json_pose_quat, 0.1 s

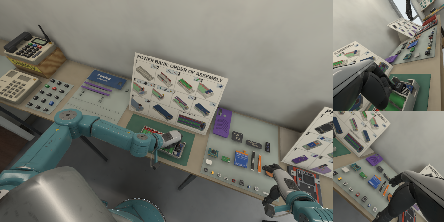R 399 -430 1006, 0 0 -100, 100 0 0, 96, tips 15 -12 123, 21 106 124, 4 106 125. L 481 -90 893, 21 -28 -94, -74 58 -34, 0, tips 21 -44 80, 18 -46 124, 6 -43 74. Base. Camera 202 -95 1620, 50 13 -86, 33 -94 5
{"right": {"position": [0.399, -0.430, 1.006], "rotation": [0.001, 0.707, 0.707, 0.001], "gripper": 0.096, "thumb": [0.015, -0.012, 0.123], "index": [0.021, 0.106, 0.124], "middle": [0.004, 0.106, 0.125]}, "left": {"position": [0.481, -0.090, 0.893], "rotation": [0.034, -0.423, 0.888, -0.176], "gripper": 0.000, "thumb": [0.021, -0.044, 0.080], "index": [0.018, -0.046, 0.124], "middle": [0.006, -0.043, 0.074]}, "base": [0.000, 0.000, 0.000]}

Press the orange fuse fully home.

{"right": {"position": [0.400, -0.430, 1.007]}, "left": {"position": [0.480, -0.090, 0.901], "rotation": [0.033, -0.424, 0.888, -0.172], "index": [0.017, -0.048, 0.124]}}
